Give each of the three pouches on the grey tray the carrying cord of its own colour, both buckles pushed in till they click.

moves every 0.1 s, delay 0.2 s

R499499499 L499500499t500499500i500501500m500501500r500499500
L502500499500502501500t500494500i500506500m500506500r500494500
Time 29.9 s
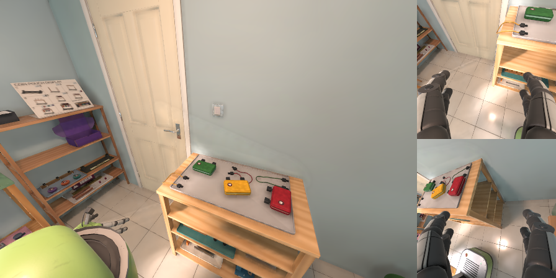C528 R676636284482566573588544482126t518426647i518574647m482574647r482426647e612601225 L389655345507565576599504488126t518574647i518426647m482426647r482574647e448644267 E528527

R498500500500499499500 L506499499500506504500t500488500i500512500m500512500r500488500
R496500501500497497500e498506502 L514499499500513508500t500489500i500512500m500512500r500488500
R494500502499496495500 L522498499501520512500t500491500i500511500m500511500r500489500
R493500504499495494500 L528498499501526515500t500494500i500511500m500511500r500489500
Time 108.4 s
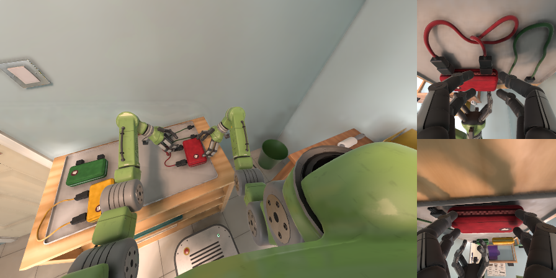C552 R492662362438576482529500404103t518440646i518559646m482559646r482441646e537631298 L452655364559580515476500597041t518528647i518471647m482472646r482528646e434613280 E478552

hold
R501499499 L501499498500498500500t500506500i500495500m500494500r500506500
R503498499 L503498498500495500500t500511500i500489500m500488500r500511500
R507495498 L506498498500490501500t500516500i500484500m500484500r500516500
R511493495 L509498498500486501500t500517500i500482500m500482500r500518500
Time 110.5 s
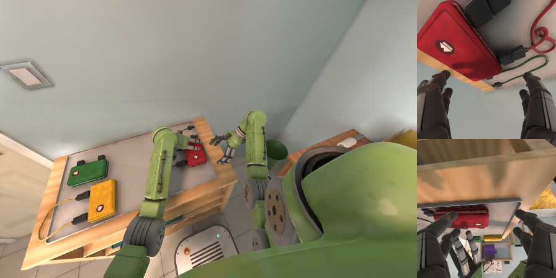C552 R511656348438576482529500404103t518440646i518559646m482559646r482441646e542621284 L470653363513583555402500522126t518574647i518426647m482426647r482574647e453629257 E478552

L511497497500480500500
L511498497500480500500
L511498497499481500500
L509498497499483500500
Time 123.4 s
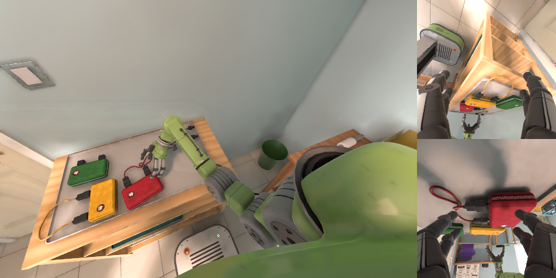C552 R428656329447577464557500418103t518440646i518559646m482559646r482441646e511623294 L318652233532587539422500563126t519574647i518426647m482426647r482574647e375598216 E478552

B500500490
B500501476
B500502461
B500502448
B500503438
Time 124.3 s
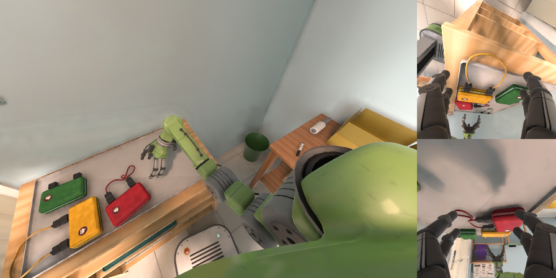C552 R428656329447577464557500418103t518440646i518559646m482559646r482441646e513623294 L318652233532587539422500563126t519574647i518426647m482426647r482574647e375598220 E478552

B500503426
B500503432
B500503442
B500502453
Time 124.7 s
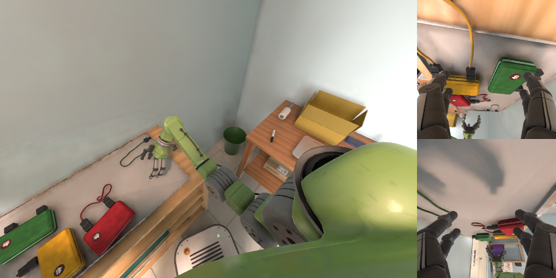C552 R428656329447577464557500418103t518440646i518559646m482559646r482441646e513623293 L318652233532587539422500563126t519574647i518426647m482426647r482574647e375598219 E478552

B500501466
R501499499 B500501481
hold
hold
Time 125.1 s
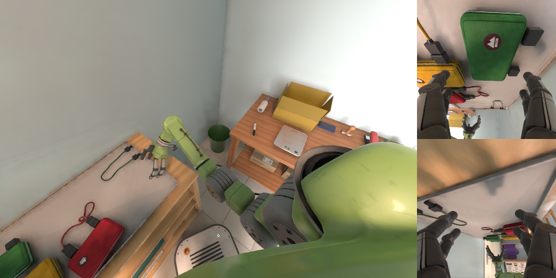C552 R428656328447577464557500418103t518440646i518559646m482559646r482441646e512623293 L318652233532587539422500563126t519574647i518426647m482426647r482574647e375598217 E478552

hold
hold
hold
hold
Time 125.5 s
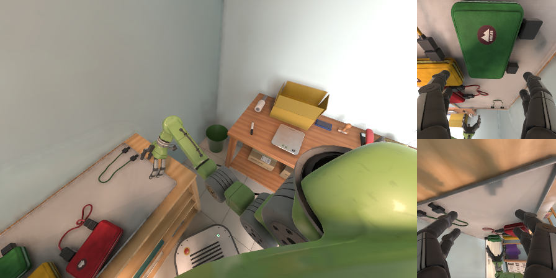C552 R428656329447577464557500418103t518440646i518559646m482559646r482441646e511623294 L318652233532587539422500563126t519574647i518426647m482426647r482574647e375598216 E478552

L502504499t500495500i500505500m500504500r500496500
L502511497t500493502i500510503m500510503r500490503
L501519497t500499500i500501500m500501500r500499500
L501523497t500497501i500505502m500505502r500494502
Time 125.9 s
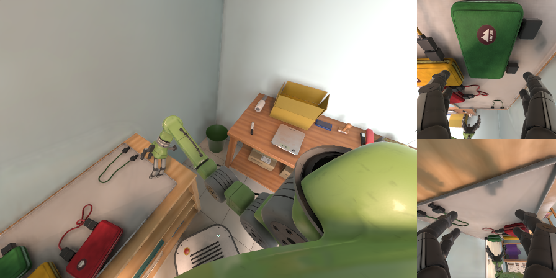C552 R428656329447577464557500418103t518440646i518559646m482559646r482441646e511623294 L317653233532587539422500563126t519572647i518429647m482428647r482572647e375599216 E478552

L501525498t500489502i500518503m500517503r500483503
L502523499t500500499i500499500m500499500r500501500
L502517499t500495501i500508501m500509501r500492501
L502511499t500507497i500489496m500490496r500510496
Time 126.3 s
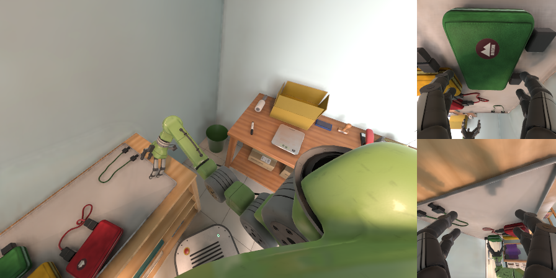C552 R428656329447577464557500418103t518440646i518559646m482559646r482441646e511623294 L317664232532586539422501563106t519563649i518441650m482441650r482559650e374604216 E478552

L502505499t500504498m500493497r500507497
Lr500509497
L502499500500499501500i500496499r500507498
Li500499500
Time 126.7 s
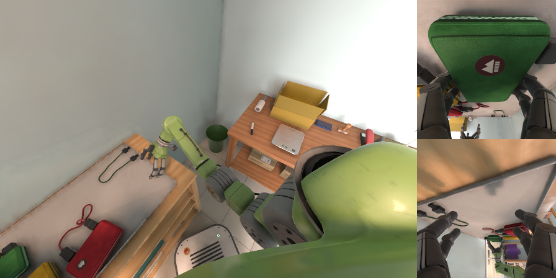C552 R428656329447577464557500418103t518440646i518559646m482559646r482441646e511623294 L317668232532586539422500563122t519569646i518431647m482432647r482567647e374604216 E478552

Lr500505498
Lt500494500i500503500m500502500r500499499
Lt500488501i500509500m500508500r500490501
Lt500488500i500512500m500512500r500486501
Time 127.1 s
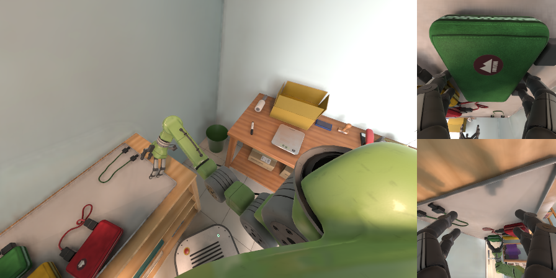C552 R428656329447577464557500418103t518440646i518559646m482559646r482441646e511623294 L317668232531587539422500562122t519569646i518431647m482431647r482571646e375605216 E478552

Lt500491500i500511500m500511500r500486501
Lt500503500i500511499m500511499r500487500
Lt500508500i500499500m500511500r500487500
Lm500498500r500487500
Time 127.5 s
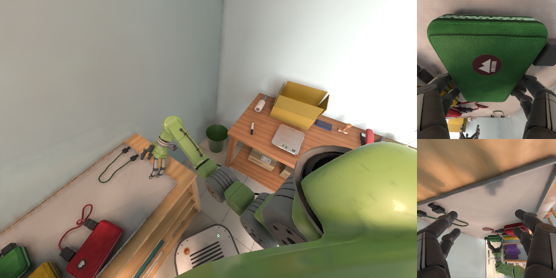C552 R428656329447577464557500418103t518440646i518559646m482559646r482441646e511623294 L317668232531587539422500562103t519559646i518440646m482442647r482560646e375605216 E478552

Lt500498501i500506501m500504501r500495501
Lt500490501i500516501m500512501r500489501
Lt500485502i500523501m500521500r500483501
Lt500488501i500522501m500520500r500480501
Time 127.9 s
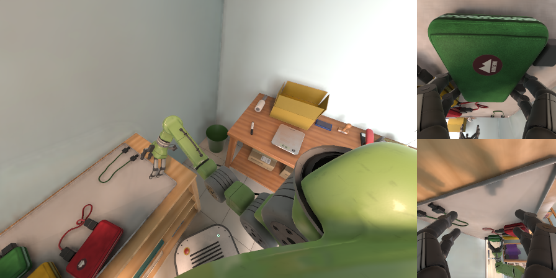C552 R428656329447577464557500418103t518440646i518559646m482559646r482441646e511623294 L317668232531587539422500562107t519564647i518440646m482443647r482555646e375605216 E478552

hold
Li500518500
Lr500481500
hold
L502498500
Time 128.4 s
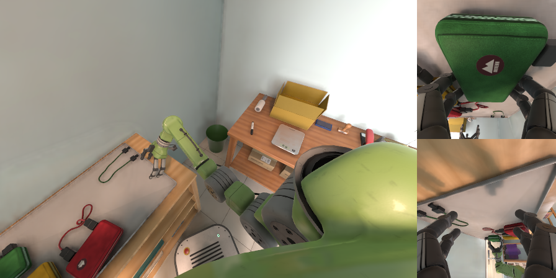C552 R428656329447577464557500418103t518440646i518559646m482559646r482441646e511623294 L317668232531587539422500562091t519556648i518449647m482451647r482552647e375605216 E478552

hold
hold
Lr500483500
hold
L503498500
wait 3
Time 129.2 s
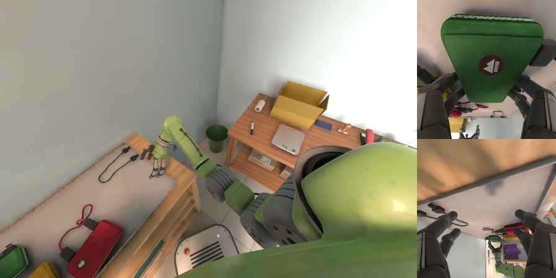C552 R428656329447577464557500418103t518440646i518559646m482559646r482441646e511623294 L317668232531587539422500562087t519554648i518451647m482453647r482550647e375605216 E478552

R502499503 L502494500
R504499507 L503489501i500510501
R506499513 L507483509500498500500
R507499519 L512481519500496500500
R509499523 L519484533500492500500i500509500
